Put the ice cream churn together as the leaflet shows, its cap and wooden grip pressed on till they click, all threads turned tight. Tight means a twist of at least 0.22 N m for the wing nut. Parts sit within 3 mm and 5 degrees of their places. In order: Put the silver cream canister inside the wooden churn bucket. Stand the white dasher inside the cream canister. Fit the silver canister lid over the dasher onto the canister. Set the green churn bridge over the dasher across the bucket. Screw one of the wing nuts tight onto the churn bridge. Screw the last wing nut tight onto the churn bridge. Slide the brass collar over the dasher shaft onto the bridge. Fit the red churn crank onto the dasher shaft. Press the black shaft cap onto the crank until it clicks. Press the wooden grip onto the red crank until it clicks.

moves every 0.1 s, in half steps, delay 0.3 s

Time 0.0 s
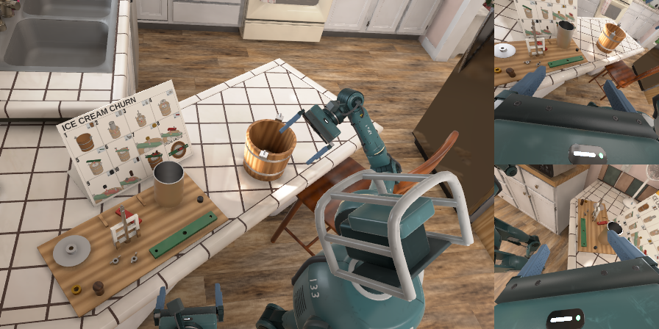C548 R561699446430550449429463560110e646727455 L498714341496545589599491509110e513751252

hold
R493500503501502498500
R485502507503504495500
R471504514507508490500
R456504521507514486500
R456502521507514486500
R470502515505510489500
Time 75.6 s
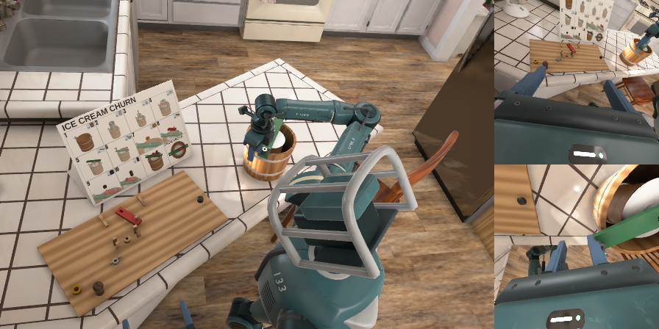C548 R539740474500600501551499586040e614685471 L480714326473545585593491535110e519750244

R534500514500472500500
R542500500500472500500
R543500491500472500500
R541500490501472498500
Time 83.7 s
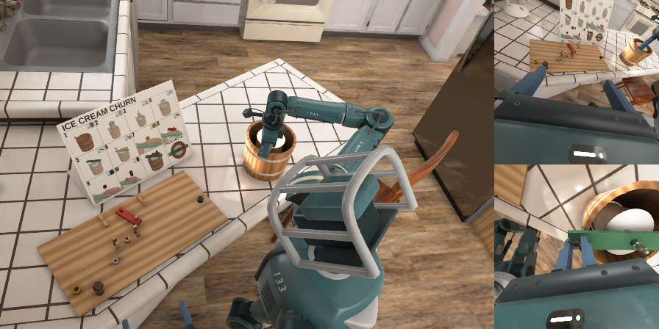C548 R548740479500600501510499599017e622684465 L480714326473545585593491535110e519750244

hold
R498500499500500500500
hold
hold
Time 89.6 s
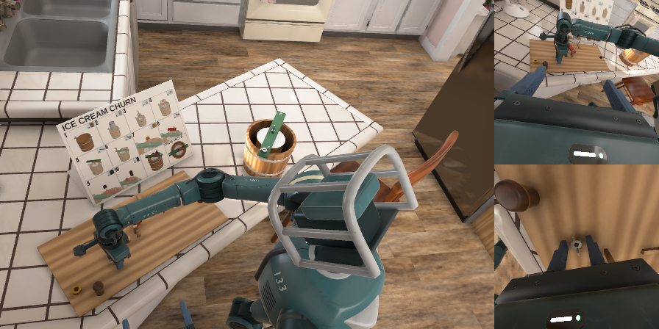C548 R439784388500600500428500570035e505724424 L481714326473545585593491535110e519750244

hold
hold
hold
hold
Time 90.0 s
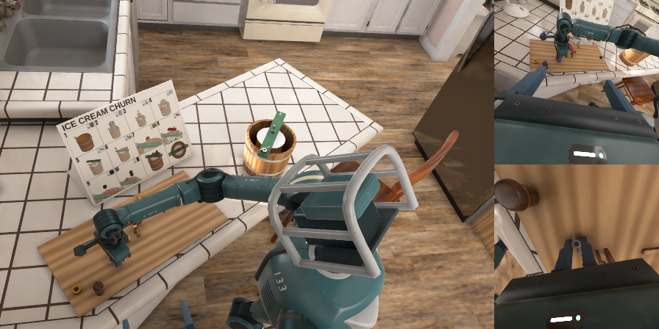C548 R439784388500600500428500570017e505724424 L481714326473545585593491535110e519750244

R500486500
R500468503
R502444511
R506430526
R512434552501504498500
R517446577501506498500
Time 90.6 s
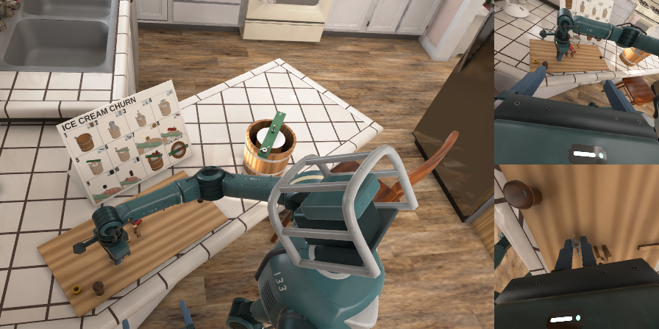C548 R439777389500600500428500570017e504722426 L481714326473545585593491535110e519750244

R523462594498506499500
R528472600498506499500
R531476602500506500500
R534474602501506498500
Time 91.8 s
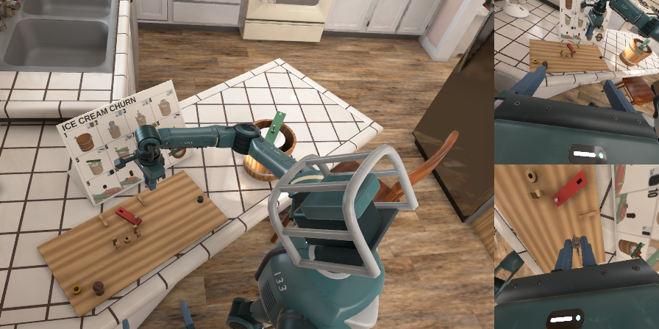C548 R459754447500600501438500579017e531712466 L481714326473545585593491535110e519750244

R563474585498508499500
R567476583500506497500
R568474581501506498500
R572474579500508500500
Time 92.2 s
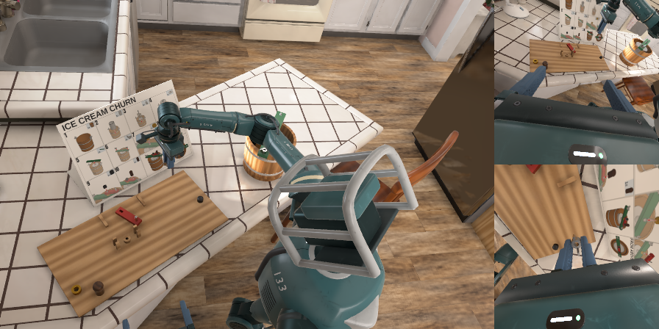C548 R472749466500600500443500582017e545709475 L481714326473545585593491535110e519750244

R574474576500508500500
R576474573500508500500
R579474572500506500500
R581474569500506500500
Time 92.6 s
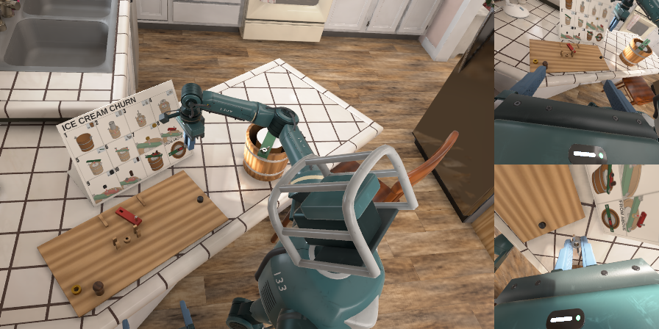C548 R488743483500600500448500585017e561705480 L481714326473545585593491535110e519750244

R584474565501508498500
R586476562501508498500
R589476562500506500500
R590476560500506500500
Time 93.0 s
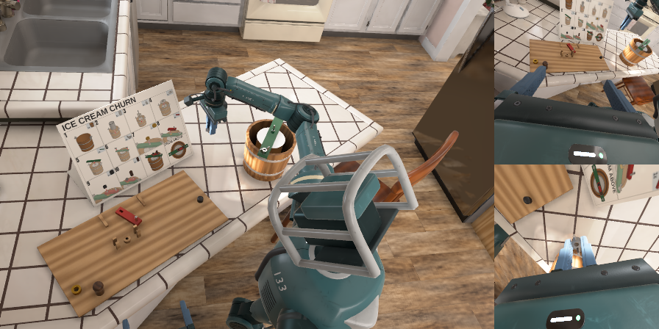C548 R505737498500600500452500588017e576702482 L481714326473545585593491535110e519750244

R590476556500508500500
R593476552500508500500
R594476551500506500500
R596476547501506498500
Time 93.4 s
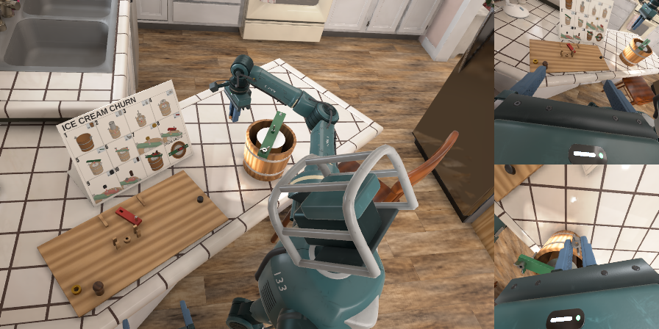C548 R524732511499600500457500590017e590697481 L481714326473545585593491535110e519750244

R597478546501506498500e544492486
R597478543500506500500
R590482538500506500500e539480483
R580488532501506498500e534466482
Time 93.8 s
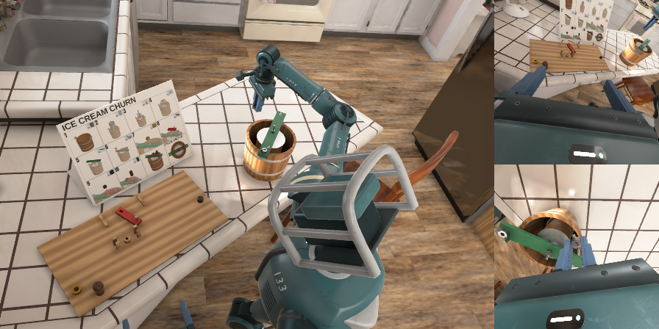C548 R545727522500600500461500592017e602694477 L481714326473545585593491535110e519750244

R560504522501504498500e529472483
R540520516500502500500
R520530509
R508532503
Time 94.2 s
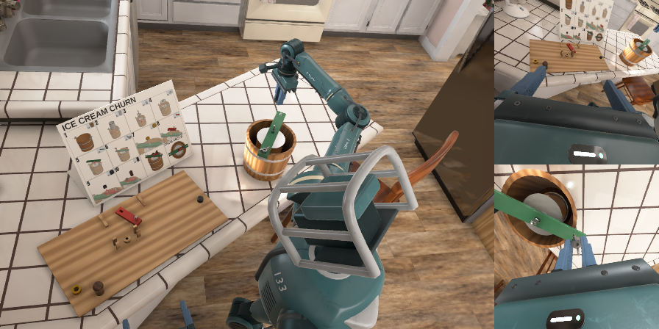C548 R562725529500600500465500594017e610689474 L481714326473545585593491535110e519750244

R503524500
R500514500
R497510500
R498506499
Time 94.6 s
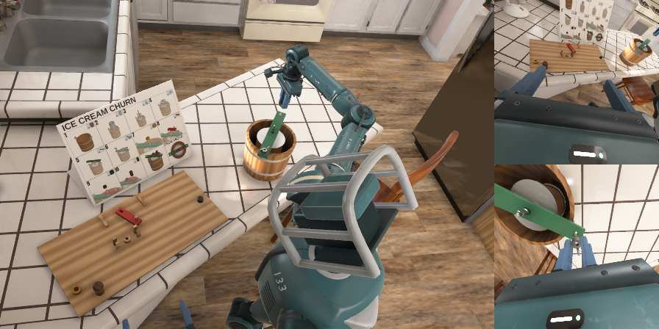C548 R565731530500600500465500594017e612689472 L481714326473545585593491535110e519750244

hold
R500500500
hold
hold
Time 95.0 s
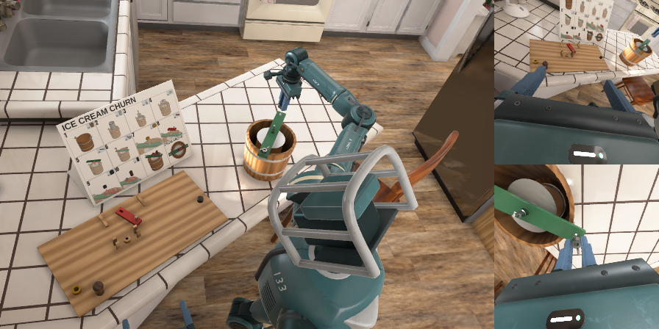C548 R565732530500600500465500594017e612689472 L481714326473545585593491535110e519750244

R503508500
R504516498
R504520498
R504518498
R503516500
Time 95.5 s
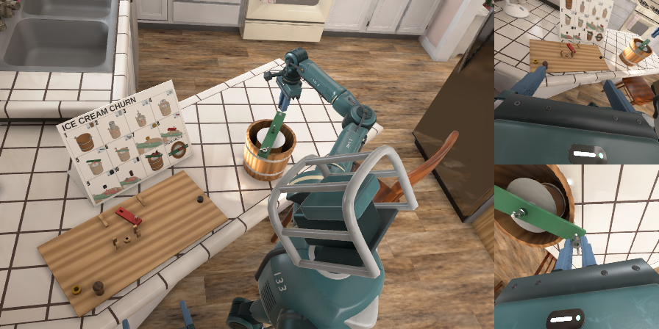C548 R565734530500600500465500594017e613689472 L481714326473545585593491535110e519750244

R502514501
R500512500
R500510500
hold
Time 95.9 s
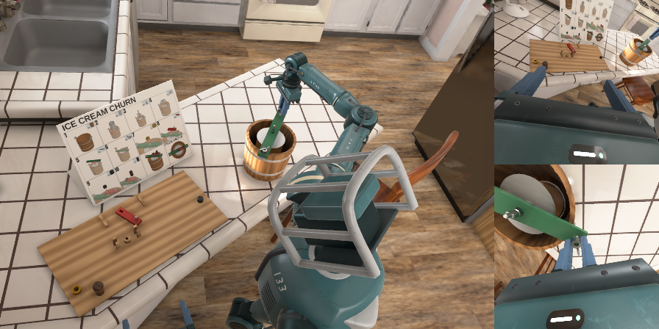C548 R566738530500600500465500594017e613689472 L481714326473545585593491535110e519750244

hold
hold
R500502500500536500500
R500502500500574500500
R500502500500594500500e500502500
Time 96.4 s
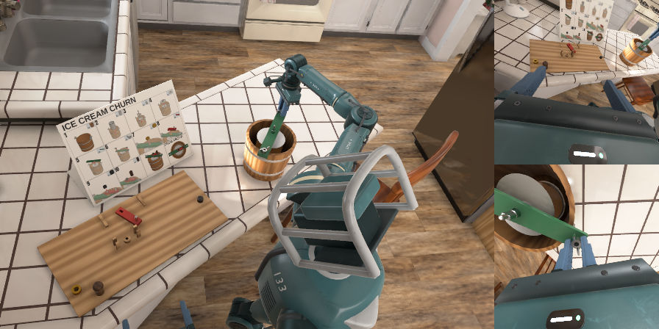C548 R566739530500600500465499594017e613689472 L481714326473545585593491535110e519750244

R500502500500600500500
R500502500500602500500
R500502500500602500500
R502502501499604502500e499498502
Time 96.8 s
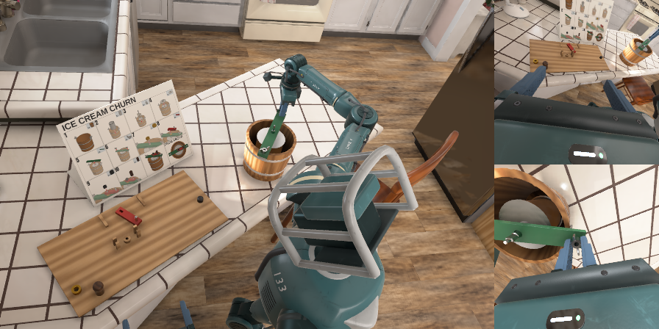C548 R566739530500600501518500598017e613689471 L481714326473545585593491535110e519751244

R502502501499604502500
R500502503500604500500
R500502503498602499500e497498500
R502502501500602500500
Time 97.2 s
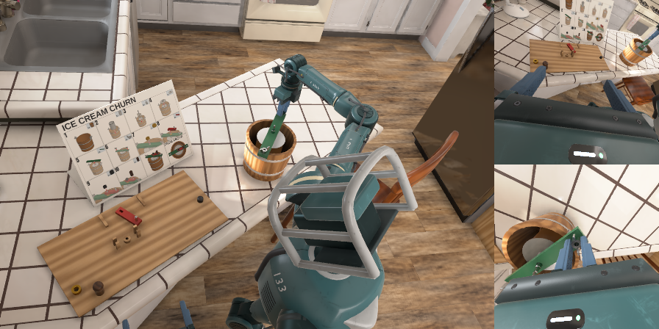C548 R566739529499600500581500558017e613688471 L480714326473545585593491535110e519750244

R503502502500604500500
R503502502500604500500e500498500
R503502502498604499500
R503502502498604499500
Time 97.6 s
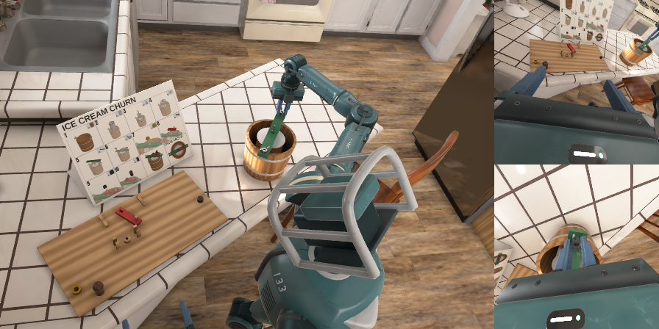C548 R565739529499600500599501486017e613686471 L480714326473545585593491535110e519750244

R503502502500598500500
R504502501501576498500e499498502
R504502501500548497523
R504502501498524499500
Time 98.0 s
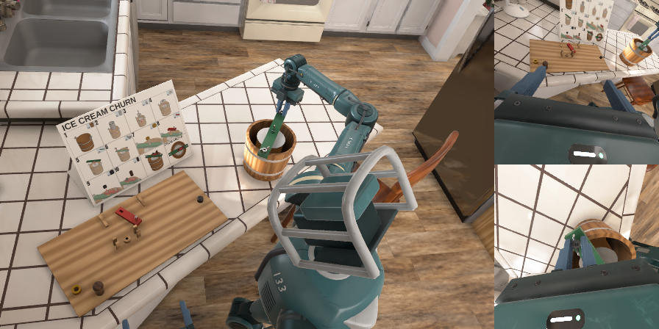C548 R565739530499600500562501421017e613685471 L480714326473545585593491535110e519751244

hold
hold
hold
hold
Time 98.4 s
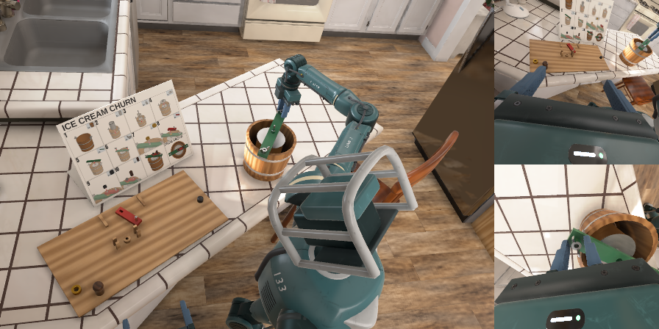C548 R566739530500600500534500406037e613686471 L481714326473545585593491535110e519751244

R481500499502488501500
R464500499502476501500
R461502504500470500500
R466502513500472500500
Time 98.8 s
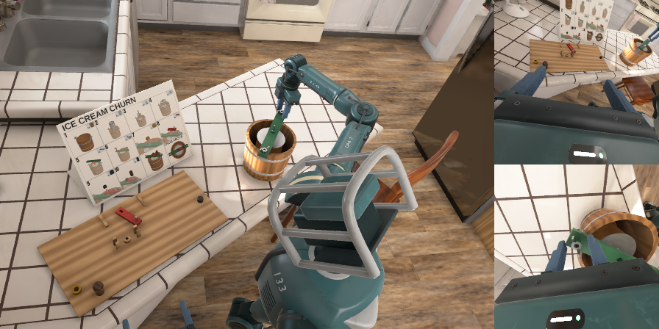C548 R565739530499600500537500407040e612686471 L481714326473545585593491535110e519751244

R471500521500472500500
R480500525500472500500
R492500529500470500500
R507500529501470498500
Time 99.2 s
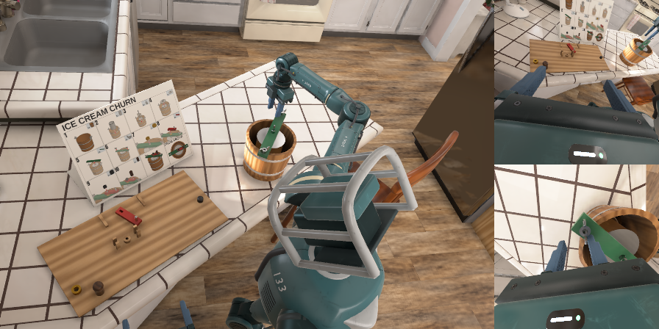C548 R557740532500600500556500417040e606689475 L481714326473545585593491535110e519751244

R516500526503472500500
R521500522502472501500
R529500515500472500500
R528502505500472500500
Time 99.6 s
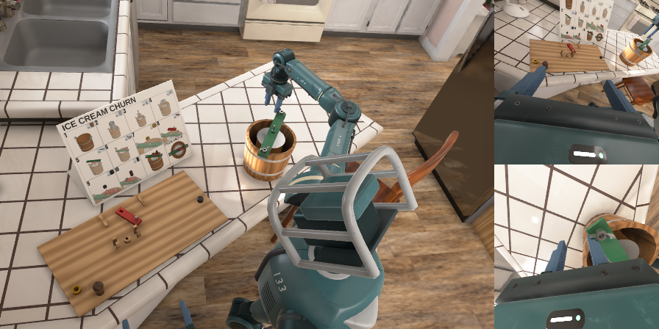C548 R557740537500600500573500432040e602691477 L481714326473545585593491535110e519751244

R530500492501472498500
R528500478500472500500
R521500470500472500500e537490482
R509500462500470500500
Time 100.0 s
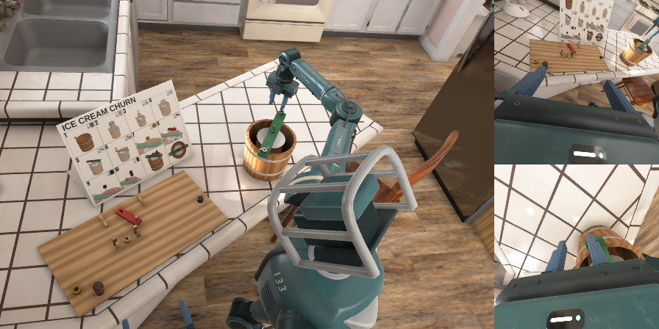C548 R563740539500600500586500449039e604689476 L480714326473545585593491535110e519751244

R497500459500470500500
R491500457498472499500
R484500460498472499500
R478500465500472500500
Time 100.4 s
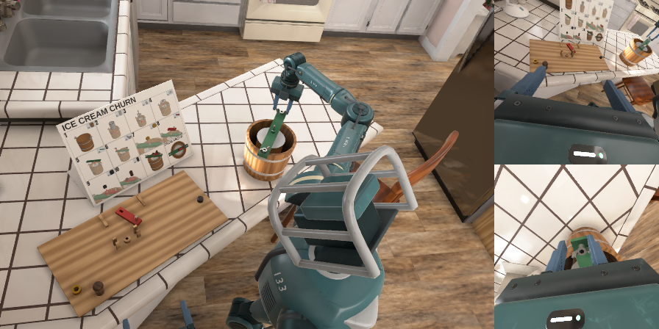C548 R565740532500600501595501469040e612687472 L481714326473545585593491535110e519751244

R473500476499472502500
R466500489499472502500
R466500500500472500500
R469500510500470500500
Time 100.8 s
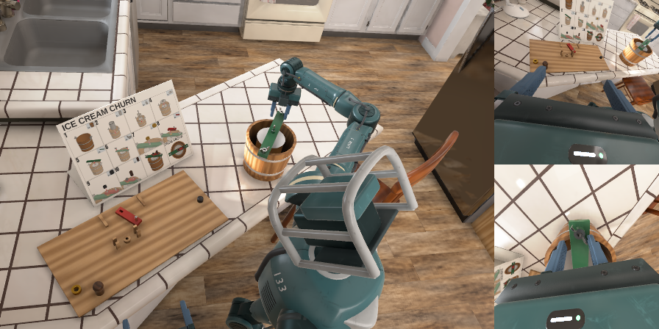C548 R561740524500600500599500489040e614686471 L481714326473545585593491535110e519751244

R479500520500470500500
R491500528500472500500
R495500531500472500500
R498500530502472501500
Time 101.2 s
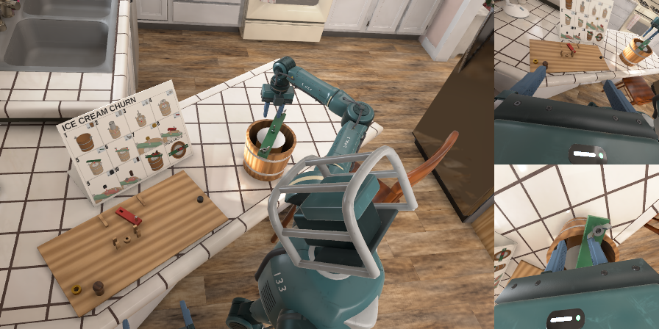C548 R555740526500600500599500511040e609688474 L481714326473545585593491535110e519751244

R511502527502472501500
R526500518500472500500
R534500511500472500500e515502493
R537500504501472498500
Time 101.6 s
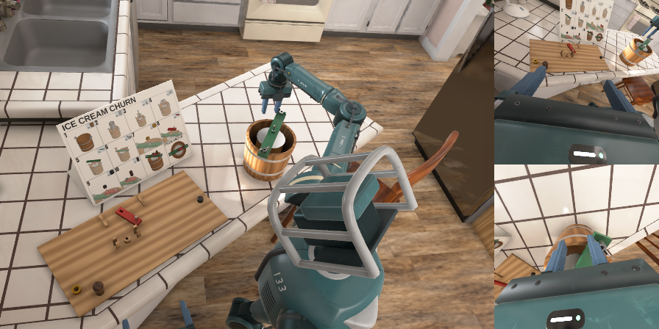C548 R555740532499600500595501532040e605689476 L480714326473545585593491535110e519751244

R535500488501470498500
R531500473500470500500
R528500466500472500500
R527500465500472500500
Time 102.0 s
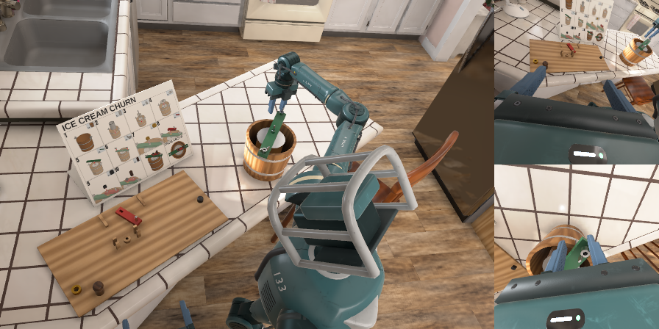C548 R562740532500600500586500552040e609689474 L481714326473545585593491535110e519750244

R516500463500472500500
R502500462497472500500
R491500464497472500500
R483500469500472500500
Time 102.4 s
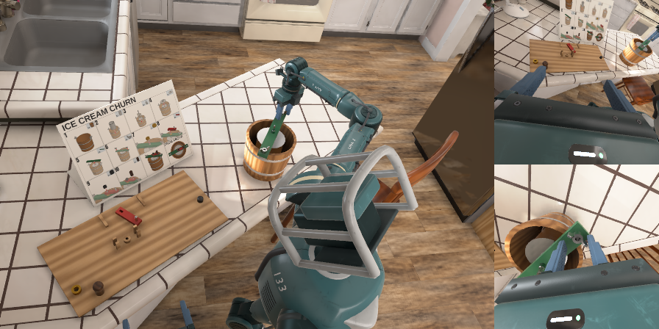C548 R568740525500600501573499569040e618686468 L481714326473545585593491535110e519750244

R477500481500472500500
R471500497500472500500
R470502508500470500500e477514518
R471502514500470500500e477518518
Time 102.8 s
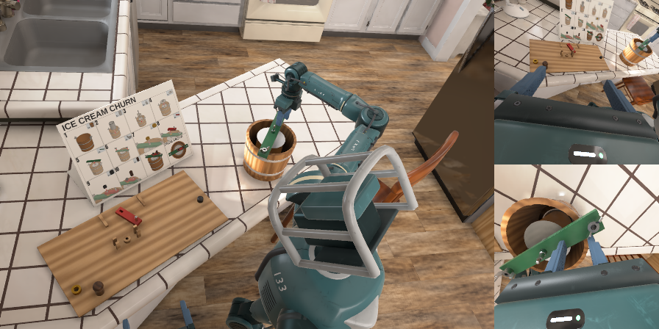C548 R565740519500600500556500583040e619685467 L481714326473545585593491535110e519750244

R475500519499472502500
R483500525499472502500
R497500529500470500500
R508500530500470500500
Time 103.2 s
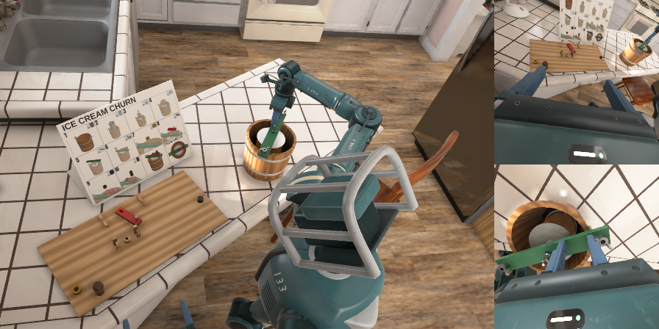C548 R559740521500600500537500593040e614688471 L481714326473545585593491535110e519750244

R519500528502472501500
R529502525502472501500
R539502515500472500500
R544500504501472498500
